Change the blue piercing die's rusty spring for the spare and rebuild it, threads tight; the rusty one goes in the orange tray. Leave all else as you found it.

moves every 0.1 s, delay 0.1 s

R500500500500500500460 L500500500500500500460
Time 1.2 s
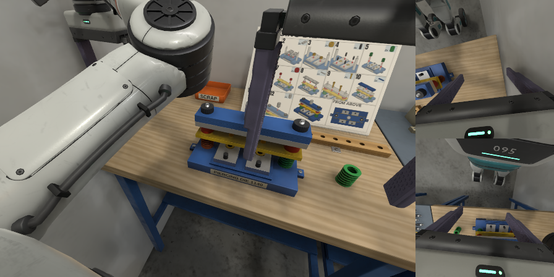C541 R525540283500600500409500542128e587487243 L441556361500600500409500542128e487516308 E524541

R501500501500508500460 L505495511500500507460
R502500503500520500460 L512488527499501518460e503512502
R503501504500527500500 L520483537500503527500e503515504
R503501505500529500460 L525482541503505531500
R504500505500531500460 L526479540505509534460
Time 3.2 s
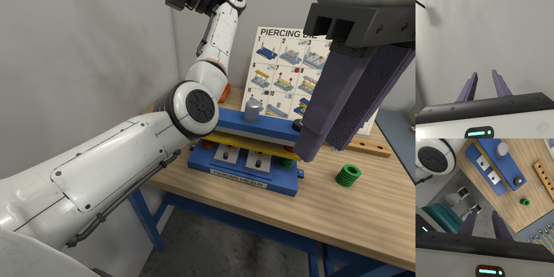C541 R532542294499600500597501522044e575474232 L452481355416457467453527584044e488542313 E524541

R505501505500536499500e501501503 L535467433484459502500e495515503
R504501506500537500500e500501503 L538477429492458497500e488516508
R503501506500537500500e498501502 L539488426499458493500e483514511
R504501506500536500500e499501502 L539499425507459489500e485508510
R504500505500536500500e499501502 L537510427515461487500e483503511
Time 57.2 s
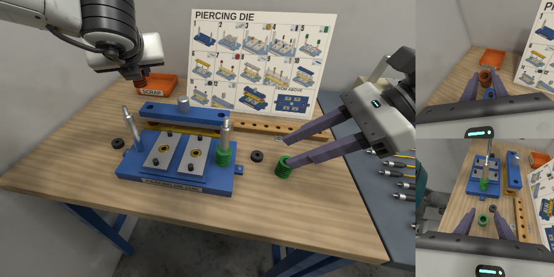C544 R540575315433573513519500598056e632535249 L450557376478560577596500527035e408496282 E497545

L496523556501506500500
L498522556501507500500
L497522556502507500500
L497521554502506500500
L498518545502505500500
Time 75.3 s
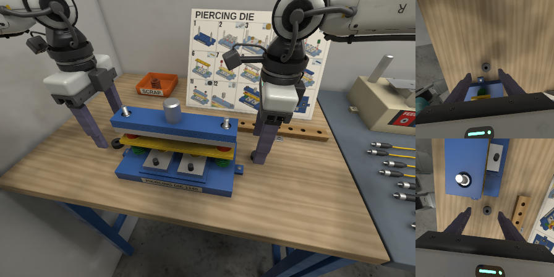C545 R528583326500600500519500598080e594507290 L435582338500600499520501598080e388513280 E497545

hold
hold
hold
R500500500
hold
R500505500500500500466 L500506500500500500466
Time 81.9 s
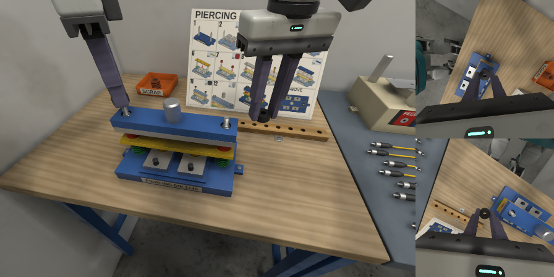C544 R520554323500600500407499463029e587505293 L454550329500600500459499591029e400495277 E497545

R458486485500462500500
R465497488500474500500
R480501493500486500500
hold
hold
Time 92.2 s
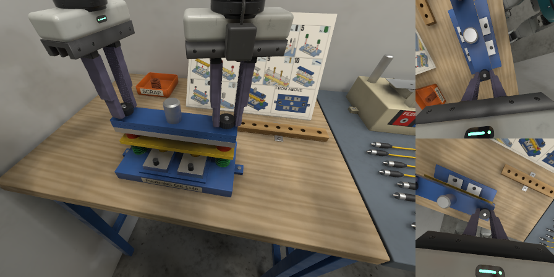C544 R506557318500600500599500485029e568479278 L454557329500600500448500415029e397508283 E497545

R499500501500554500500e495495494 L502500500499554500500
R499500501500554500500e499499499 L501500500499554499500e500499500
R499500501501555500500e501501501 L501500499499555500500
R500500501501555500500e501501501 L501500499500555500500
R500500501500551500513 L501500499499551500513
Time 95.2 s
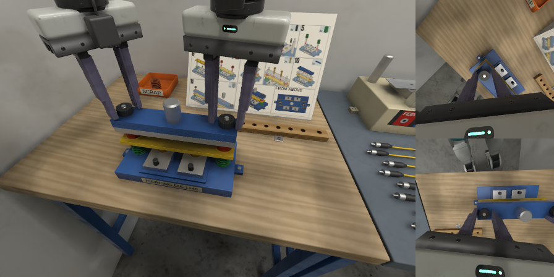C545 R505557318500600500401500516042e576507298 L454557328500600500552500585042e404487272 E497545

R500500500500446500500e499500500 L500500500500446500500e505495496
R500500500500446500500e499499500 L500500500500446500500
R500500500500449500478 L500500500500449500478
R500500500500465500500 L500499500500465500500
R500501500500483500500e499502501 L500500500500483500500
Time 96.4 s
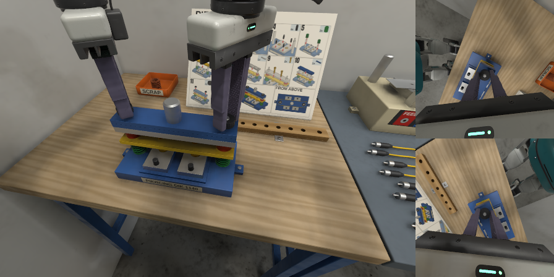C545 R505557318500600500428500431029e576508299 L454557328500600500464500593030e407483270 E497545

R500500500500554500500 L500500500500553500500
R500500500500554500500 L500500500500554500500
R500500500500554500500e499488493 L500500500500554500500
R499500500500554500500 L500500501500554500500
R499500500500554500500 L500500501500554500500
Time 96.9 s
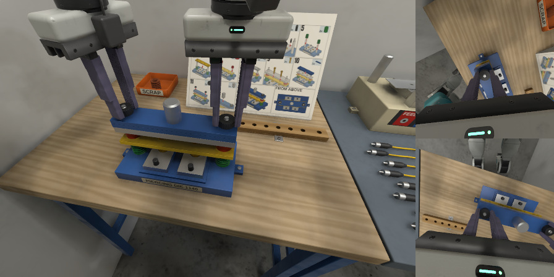C544 R506557319500600500404500526029e576501295 L454557328500600500561500579030e402491274 E497545

R499500500500554500500e498486492 L500500501500554499500e494510506
R499500500500554500500 L501500501500554499500
R499500500500554500500 L501500501500554499500
R498500500500554500500e497486491 L501500501500555499500
R498500500500554500500 L501500501500555499500
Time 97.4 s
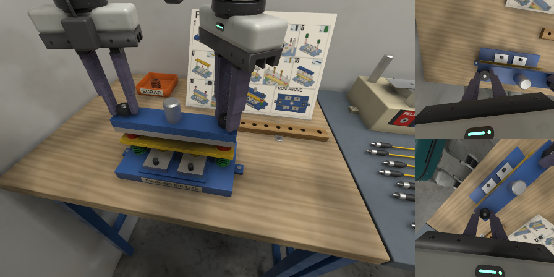C544 R506557319500600500474500597029e575494291 L454557328500600500599500487029e399497278 E497545

R498500500500554500500 L501500501500554499500
R498500500500554500500e494485489 L501500501500554499500e498508505
R498500501500554500500 L501500500500554499500
R498500501500554500500 L501500500500554499500
R499500501500555500500e492485487 L501500500499554500500
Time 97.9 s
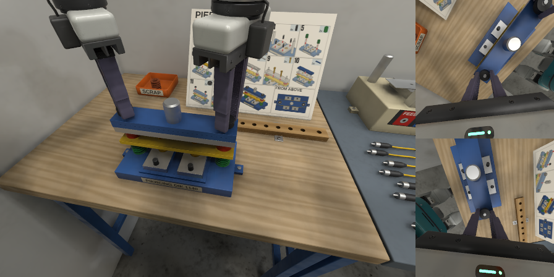C544 R506557318500600500571500571029e573486285 L454557329500600500539500408029e397503281 E497545

R499500501500555500500 L501500500499555500500
R499500501500554500500 L501500500499555500500e500507504
R499500501500554500500 L501500500499554500500
R499500501500554500500 L501500500499554500500
R499500501500554500500e492491491 L501500500499554500500
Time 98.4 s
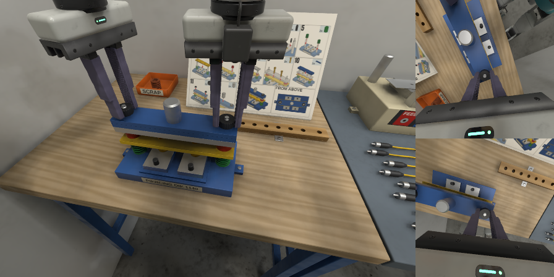C544 R506557318500600500597500474029e568479278 L454557329500600500439500420029e397508284 E497545

R500500501500554500500e497497497 L501500500499554500500
R500500501500554500500e499500499 L501500500500555500500e501500501
R500500501500554500500e498499499 L501500500500555500500e501496499
R500500501500551500513e499499499 L501500500500551500513
R500500501500535500500 L501500500500535500500
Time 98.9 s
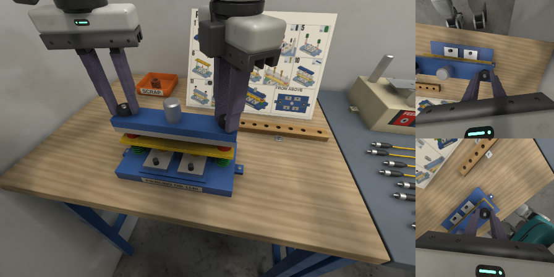C544 R505557318500600500527500404029e566477276 L454557329500600500401500512029e397510284 E497545

hold
R500499501500483500500 L501499500500483500500
R500499501500457500500 L501499500500457500500
R501501500500447500500 L501499500500447500500e501490495
R501501499500446500500 L500500499499445501500
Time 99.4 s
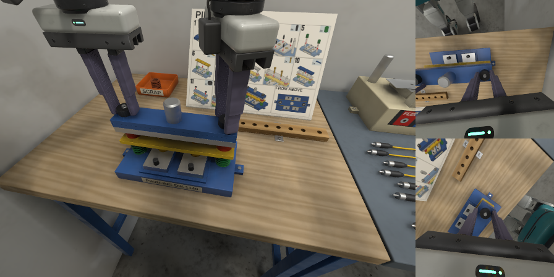C545 R505557319500600500546500411042e569481280 L454557328500600500400500492042e397508283 E497545

R500500499500446500500 L499500499499446500500
R499500500500446500500 L499500500500446500500e500490495
R500500500500446500500 L500500500500446500500
R501500500500446500500 L501500500500446500500
R500501500500446500500 L500501500500446500500e502490495
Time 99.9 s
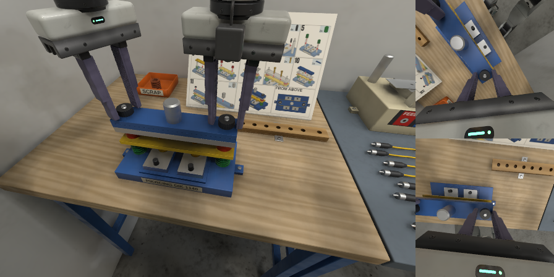C544 R505557319500600500600500495042e574490288 L454557328500600500457500410042e397503281 E497545

R499500500500446500500 L500500500500446500500
R500500500500446500500e503512508 L500499500500446500500
R500500500500446500500 L500500500500446500500
R500500500500446500500 L500500500500445500500
R500500500500446500500 L500500500500446500500e504487493
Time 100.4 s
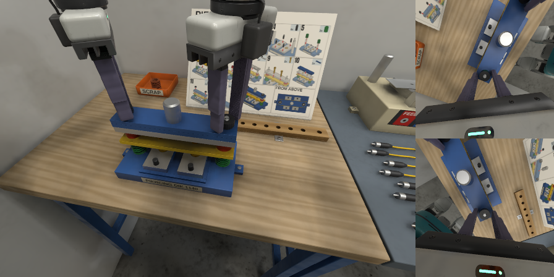C544 R505557318500600500554500584042e576497293 L454557328500600500557500418042e399498278 E497545

R500501500500446500500 L500500500500446500500
R500500500500446500500e501511506 L500500500500446500500
R500500500500446500500 L500500500500446501500
R500500500500446500500 L500499500500446501500
R500500500500446500500 L500499501500446500500e507486492
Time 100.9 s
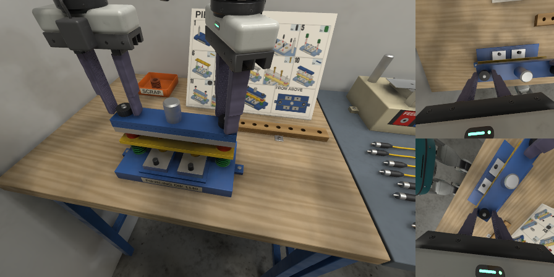C544 R505557318500600500455500589042e576504297 L454557328500600500600500508042e402491275 E497545

R500500500500446500500 L500500501500446500500
R500500500500446499500e497509505 L500500500500446500500
R500501500500446499500e499499500 L500500499500446500500e505492495
R500500500500446500500 L500500499500446500500e502497498
R500499500500446500500e500502501 L500500500500446500500e500500500
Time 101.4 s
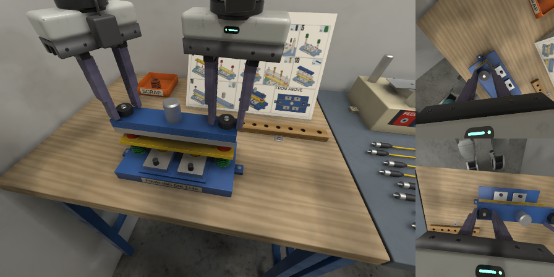C544 R505557319500600500400500506042e576508299 L454557328500600500543500590042e405486272 E497545

R500501500500446500500e499498499 L500500501500446500500
R500500500500449500478 L499500500500449500478
R501500500500465500500 L500500499500465500500
R500500500500483500500 L500500500499483500500
R499500500500494500500
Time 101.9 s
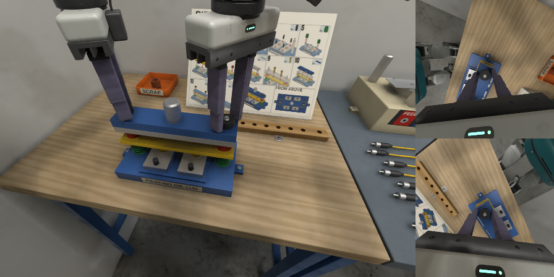C544 R505557319500600500429500429030e575509299 L454557329500600500462500592032e408483270 E497545

R500500500 L500500500500499500500
hold
hold
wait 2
R500500500500523499500e500491496 L500500500500523500500
R500500500500546499500 L500500500500547500500
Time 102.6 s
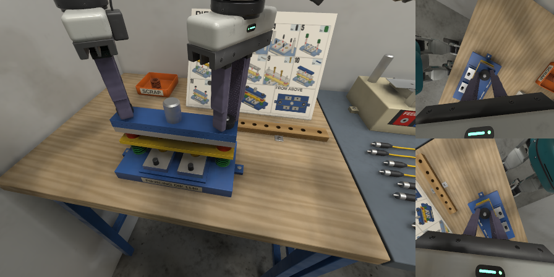C544 R505557319500600500421500438029e576508299 L454557328500600500473500596031e407484270 E497545

R500500500500553500500 L500500500500554500500
R500500500500554500500 L500500500500554500500
R500500500500554500500e499486493 L500500500500554500500
R499500499500554500500 L500500500500554500500
R499500499500555500500 L500500501500554499500
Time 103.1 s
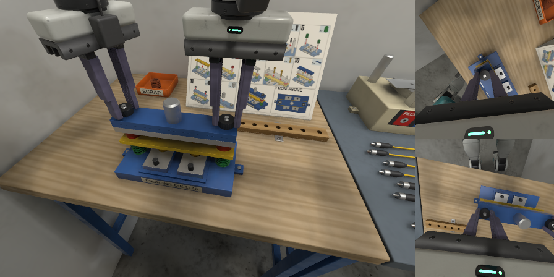C544 R506557319500600500407500536029e576501295 L454557328500600500569500572031e401491275 E497545

R499500500500554500500 L500500501500554499500e495510506
R499500500499554500500 L500500501500554499500
R499500500500554500500e497485491 L501500501500554499500
R498500500500554500500 L501500501500554499500
R498500500500554500500 L501500501500554499500
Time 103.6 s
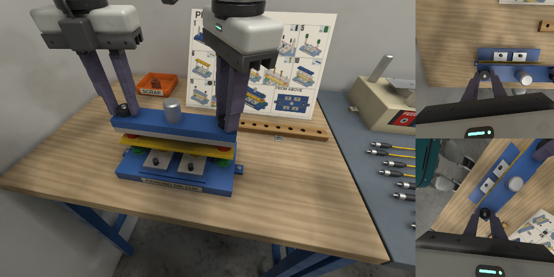C544 R506557319500600500485500599029e576495291 L454557328500600500597500476031e399498278 E497545

R498500500500554500500e495486490 L501500501500554499500
R498500500500554500500 L501500501500554499500e498508504
R498500501500554500500 L501500501500555499500
R498500501500554501500e494485489 L502500501500555499500
R498500501500554501500 L502500500500554499500
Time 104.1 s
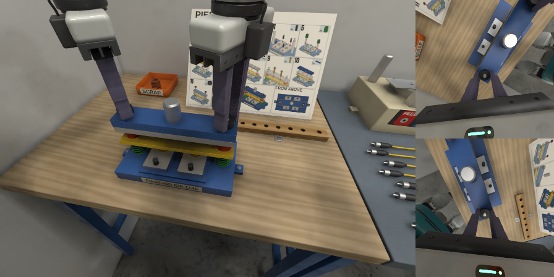C544 R506557318500600500578500563029e573487285 L454557329499600500528500404031e397503281 E497545

R499500501500554500500 L502500500499554499500
R499500501500554500500e490486486 L502500500499554499500
R499500501500555500500 L502500500499554499500e500507503
R499500501500555500500 L501500500499555500500
R499500502501554500500e493491492 L501500500499555500500
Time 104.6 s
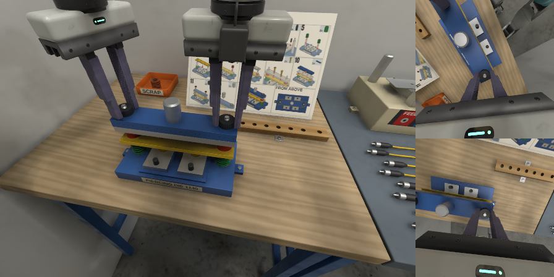C544 R506557318500600500593500464029e568479278 L454557329500600500431500427031e397508284 E497545

R500500502501554500500e497497497 L501500500499554500500
R500500501501554500500e498498498 L501500499499554500500e501499500
R500500501501554500500e498498498 L501500499499554500500
R500500501500551500513 L501500499500551500511e501502502
R500500501500535500500 L501500499500535500500
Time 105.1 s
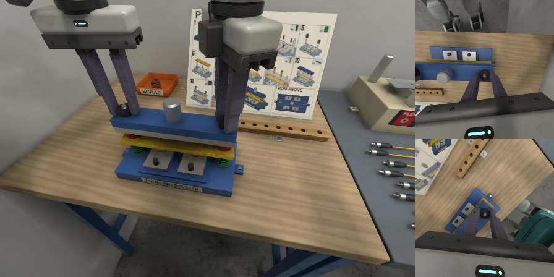C544 R505557318500600500518500402029e566477276 L454557329500600500402500520031e397510284 E497545

hold
R500500501501484500500 L500500500499485500500
R500500500500460500500 L500500500499461500500
R501500500500451499500 L500500500500451500500e501491496
R500500500500450500500 L500500500500450501500
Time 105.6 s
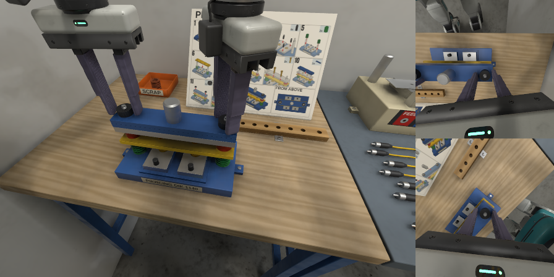C545 R505557319500600500552500415042e568480279 L454557328500600500401500485042e397508284 E497545

R500500499500450500500 L500500500500450500500
R500501500500450500500 L500500500500450500500
R500501500500450500500e507511511 L500500500500450500500e501490495
R500500500500450500500 L501500500500450500500
R500500500500450500500 L500500500500450500500
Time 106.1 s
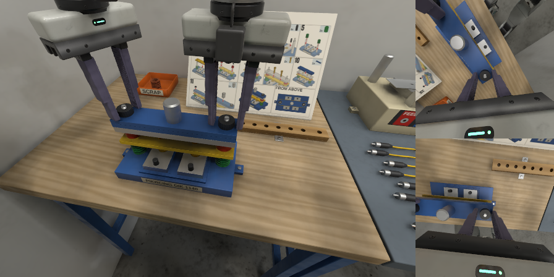C544 R505558319500600500600500494042e573487286 L454557329500600500456500410042e397504282 E497545

R500500500500450500500 L500500500500450500500
R500500500500450500500 L500500500500450500500e502490494
R500500500500450500500 L500500500500450500500
R500500500500450500500e503510507 L500499500500450500500
R500500500500450500500 L500500500500450500500
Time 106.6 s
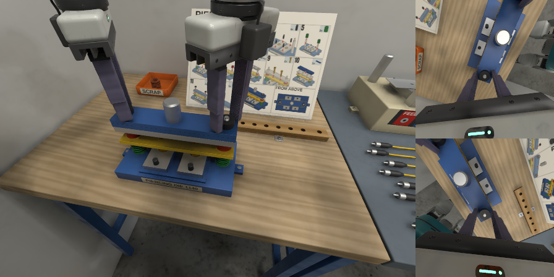C545 R505557319500600500561500579042e575494291 L454557329500600500549500413042e398499279 E497545

R500500499500450500500 L500500500500450500500
R500500500500450500500 L500500500500450500500e504489493
R500500500500450500500 L500500500500450500500
R500500500500450500500e500510506 L500499500500450500500
R500500500500450500500 L500500500500450501500
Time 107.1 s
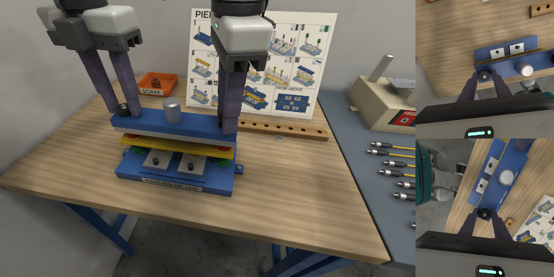C544 R505557318500600500469500595042e576501295 L454557328501600500600499491042e400493276 E497545

R500500500500450500500 L500500500500450501500
R500501500500450500500 L500500500500450500500e507487493
R500501500500450499500 L500500500500450500500
R500500500500450499500e497508505 L500500500500450500500
R500500500500453500478 L500500500500453500478
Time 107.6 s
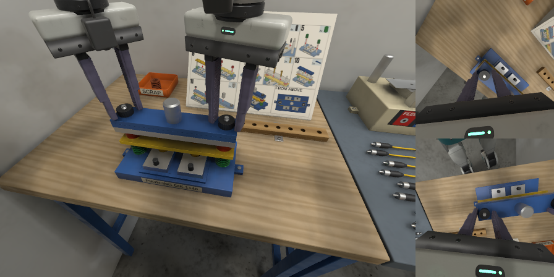C544 R505558319500600500404500529042e576507299 L454557329500600500564500577042e404487272 E497545

R500500500500468500500 L500500500500468500500e503496498
R500500500500484500500 L500500500500484500500
L500500500500494500500
R500500500500499500500
hold
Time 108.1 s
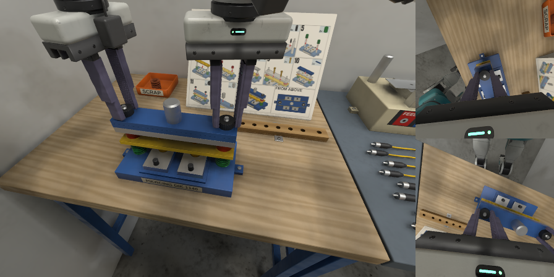C544 R506558319500600500400500497029e576509300 L454557328500600500536500593031e405486272 E497545

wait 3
R499500500500523500500 L500500501500523500500
R499500500500546500500e502489494 L500500501500546500500
R499500500500554500500 L500500501500554500500
R499500500500555500500 L500500501500555500500
R499500500500554500500 L500500501500555499500
